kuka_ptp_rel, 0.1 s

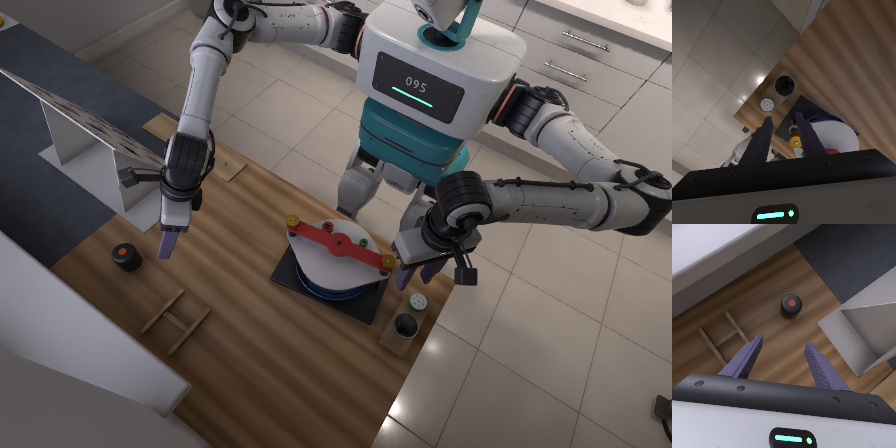R joints 111 23 -124 62 -85 72 81, 664 -287 922, 28 -28 -92, -70 -71 0, 78. L joints 111 40 -96 92 107 -97 -77, 482 203 996, 0 0 -100, 78 -63 0, 42. Torso joints 299. Base. Camera 841 196 1647, -49 -23 -84, -54 83 8

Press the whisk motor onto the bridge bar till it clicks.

R: PTP_REL {A1 -0.55, A2 1.88, A3 -0.43, A4 0.61, A5 -2.02, A6 -3.19, A7 -3.63}
L: PTP_REL {A1 -0.03, A2 0.41, A3 0.01, A4 0.01, A5 0.11, A6 0.03, A7 1.84}
